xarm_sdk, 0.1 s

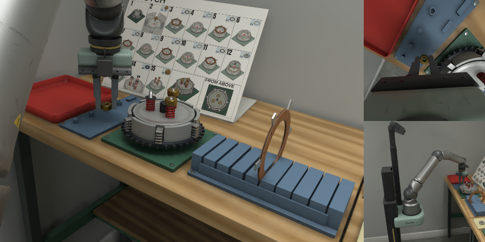R 564 317 50, 0 0 -100, 67 -74 0, 24. Camera 23 -224 372, 77 48 -43, 55 -83 7
arm.set_servo_cartesian([563.6, 317.0, 49.9, -179.8, 0.2, 42.2])
arm.set_gripper_position(183)

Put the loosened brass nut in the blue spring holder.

arm.set_servo_cartesian([562.5, 317.0, 25.9, -179.8, 0.2, 22.7])
arm.set_gripper_position(0)
